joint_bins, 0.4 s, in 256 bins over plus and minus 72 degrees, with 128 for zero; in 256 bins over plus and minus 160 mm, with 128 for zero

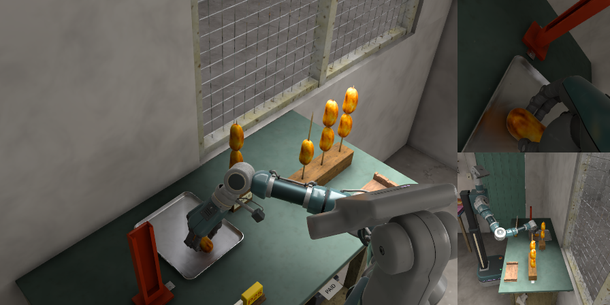R joints 35 49 -35 85 85 -66 -68, 568 -237 878, 21 -5 -98, 22 97 0, 29, tips 15 25 124, 23 70 125, 6 69 125, -10 40 60, -21 39 54. Torso joints 744. Base. Camera 20 372 1930, 45 -59 -67, -80 -60 0

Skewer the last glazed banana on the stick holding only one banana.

127 135 129 140 126 134 136 39 128 128 128 128 128 128 128 128 128 128 129 126 128 129 127 127 128 128 128
